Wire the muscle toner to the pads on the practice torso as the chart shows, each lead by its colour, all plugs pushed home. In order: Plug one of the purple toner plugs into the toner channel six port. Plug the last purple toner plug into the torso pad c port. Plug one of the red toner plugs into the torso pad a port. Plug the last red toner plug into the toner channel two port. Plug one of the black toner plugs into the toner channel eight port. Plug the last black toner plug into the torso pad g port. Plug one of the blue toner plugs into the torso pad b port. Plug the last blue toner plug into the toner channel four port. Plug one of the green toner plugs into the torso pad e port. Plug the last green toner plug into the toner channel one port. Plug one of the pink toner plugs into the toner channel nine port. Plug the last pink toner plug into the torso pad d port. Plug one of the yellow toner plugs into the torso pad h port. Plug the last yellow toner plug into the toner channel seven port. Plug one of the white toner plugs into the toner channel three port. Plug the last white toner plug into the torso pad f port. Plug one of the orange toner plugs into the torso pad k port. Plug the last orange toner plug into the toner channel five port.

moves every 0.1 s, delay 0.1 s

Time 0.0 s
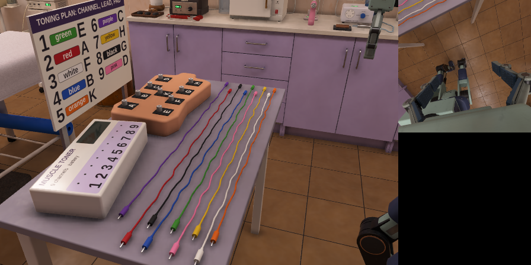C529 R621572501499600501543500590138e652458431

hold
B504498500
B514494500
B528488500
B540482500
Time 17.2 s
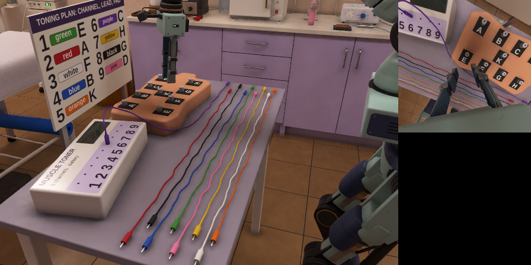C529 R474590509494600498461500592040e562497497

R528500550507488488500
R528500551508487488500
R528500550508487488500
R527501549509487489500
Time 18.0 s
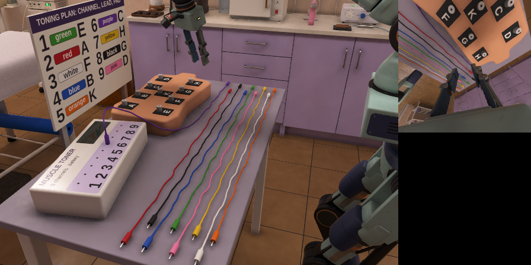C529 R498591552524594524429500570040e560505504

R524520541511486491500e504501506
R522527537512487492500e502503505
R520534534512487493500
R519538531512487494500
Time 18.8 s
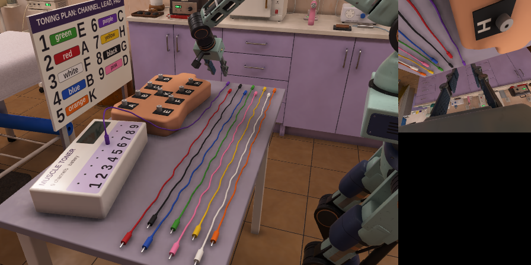C529 R516615583527574562408501539040e558510507

R503515505503496500500
R502507502
R501504501501500500500
R500501501
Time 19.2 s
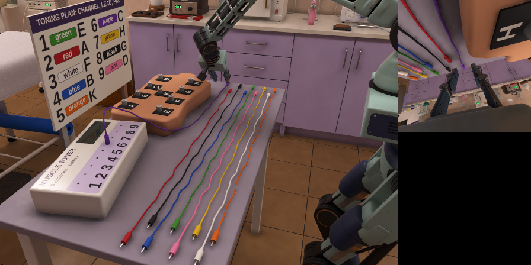C529 R518623586524570567406500534040e556514506

hold
hold
R500500500
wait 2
R505504509500500500479
R510507519
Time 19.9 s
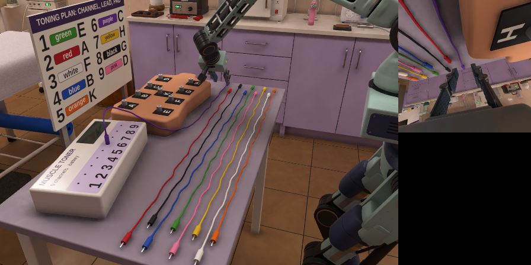C529 R518623586524569568406500534040e556515506

R513509524
R512509522
R511511520
R509512518
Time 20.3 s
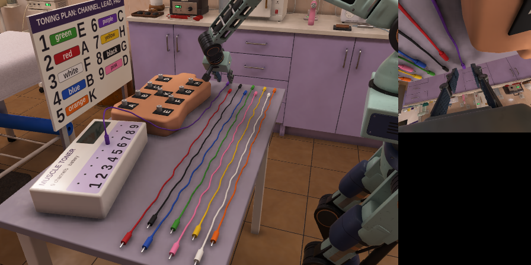C529 R523627595524569568406500534037e558518511

R506513511
R502512504
R500508500
hold
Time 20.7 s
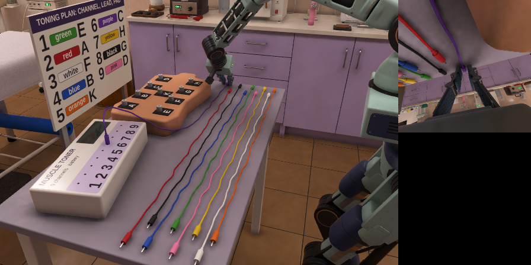C529 R526632600524569568406500534019e558523514

R500504500499500500491
R500504500499500500491
R500505500500500500491
R499504499500500500494
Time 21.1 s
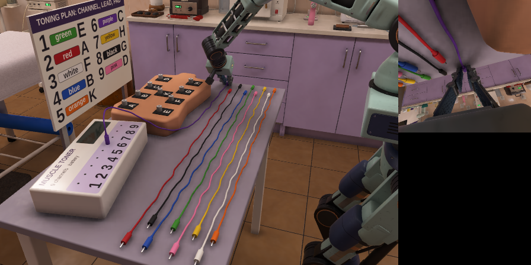C529 R526632600525569568406500534011e558523514

R499504499499499500494e503501505
R499504499499499500495e503500504
hold
hold
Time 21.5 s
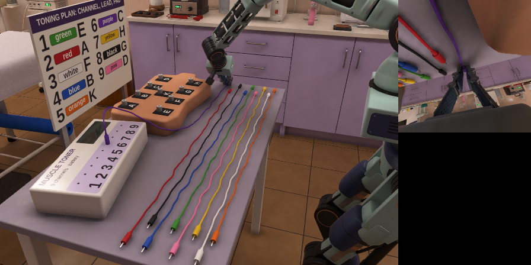C529 R526632600524569568406500534010e558523515

hold
hold
R500495495497502501500
R501486491495505502500
R501476488494508503500
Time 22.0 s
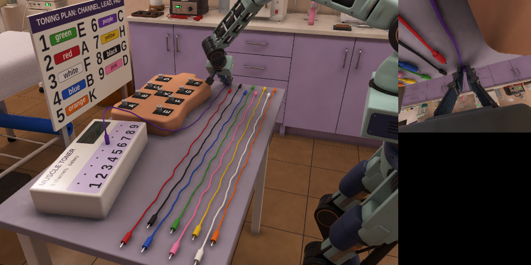C529 R526631600525570567406500534010e559522515

R500473486492510504500
R498471484490512505500
R497471484489513505500
R496471484489514506500
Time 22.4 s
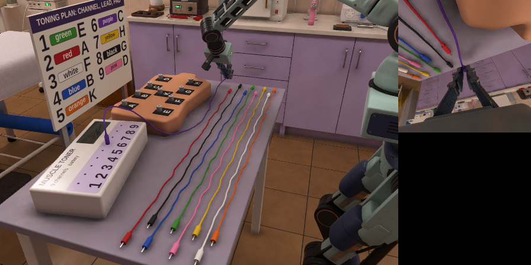C529 R526620594529578555412499547010e564513516

R496471484489514507500
R495471485489514508500
R494471486489514508500
R493472487490514509500
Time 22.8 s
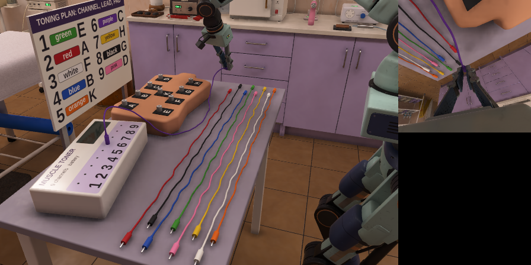C529 R524608587529589536423499564010e569508518

R493472487491514509500
R492472488492514509500
R490473489492514510500
R488476489492514511500
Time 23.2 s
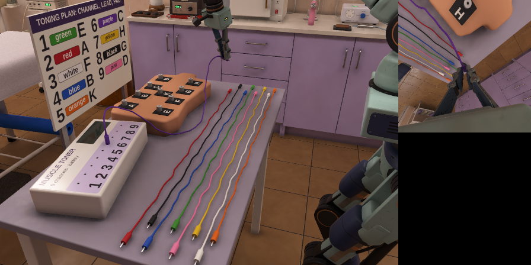C529 R521595581522596518438499578010e574504520

R487478489493514511500
R485480489493514511500
R483483489494514511500
R480486490495514512500
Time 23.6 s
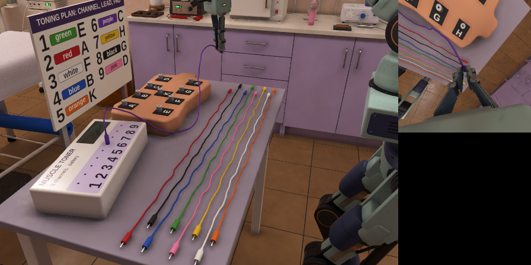C529 R515585576508600504456500590010e578501521

R478488489496513512500
R476490489496513512500
R474493489497514513500
R471496488497514513500
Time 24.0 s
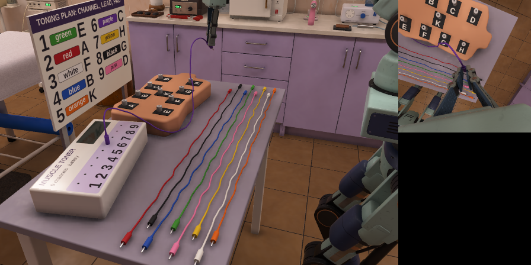C529 R506580572490600498475500597010e581498521

R470498489498514513500
R468500489499514513500
R466501489500513513500e504494496
R465502490501513513500
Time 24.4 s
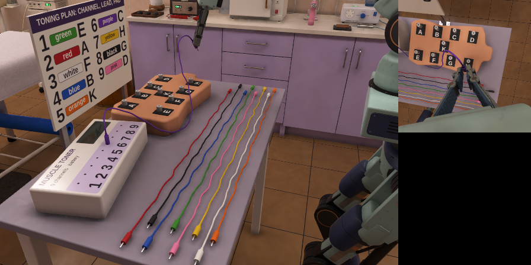C529 R493579567471596499496500600010e583494519

R464503491501514513500
R463504490502514514500
R462506491503514513500
R462508492503514513500
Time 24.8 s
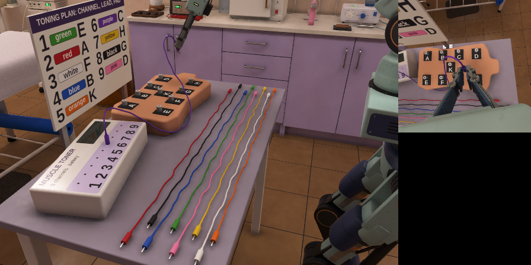C529 R477580562454588507516500599010e582492516

R463512492504513512500
R464518494505513512500
R467523495505511510500
R475528498504508507500
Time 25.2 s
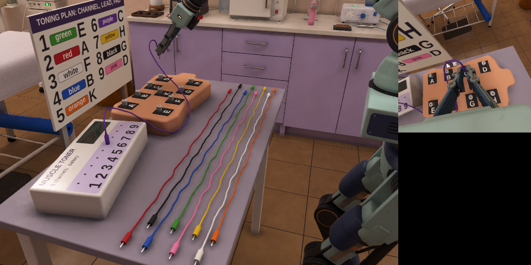C529 R461585559441578522536500593010e573494509

R483532500503506505500
R491533500
R495531500501501501500
R498522501501501501500
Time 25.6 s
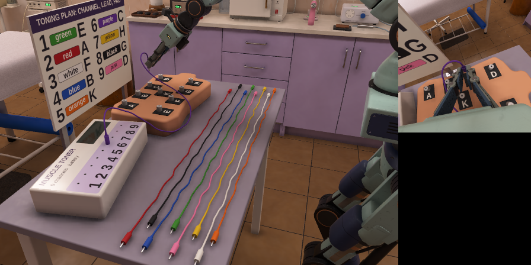C529 R453598558438572530544500590010e562501504

R499513500
R500506499
R501503501
hold
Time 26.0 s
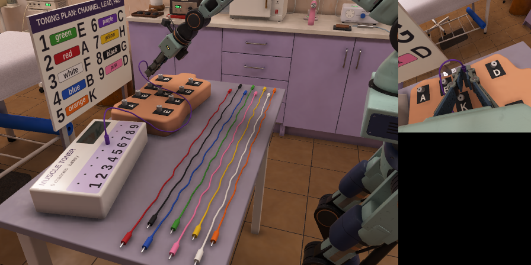C529 R452605558437571531545500589010e559505503

hold
hold
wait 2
R500502500
R501504501500500501500
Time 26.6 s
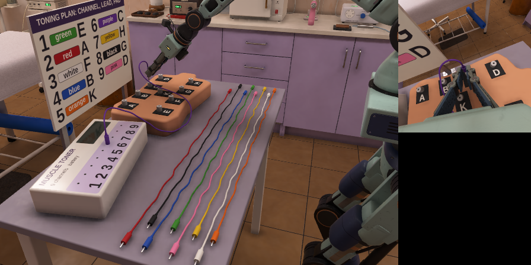C529 R452605559437571531545500589010e559505504

R501504502
R501502503501500501500
hold
hold
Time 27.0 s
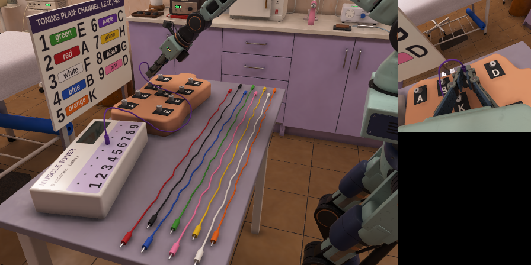C529 R453606560436570532545500589010e560506504

R500503500
R500505500
R500508500
R500509500
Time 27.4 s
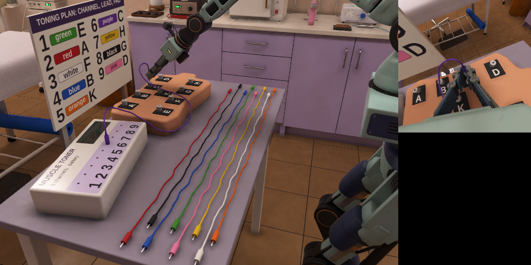C529 R452608560436570532545500589010e559507504

R501513499
R501515499
R502516498
R503519498
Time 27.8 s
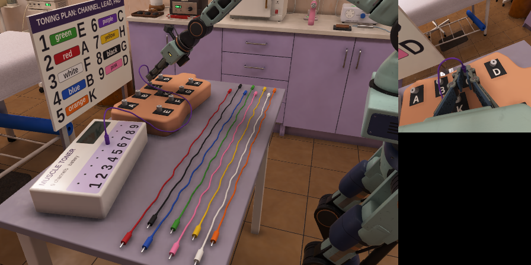C529 R452610560435569533545500589010e558508505

hold
hold
R501508499
R500504499
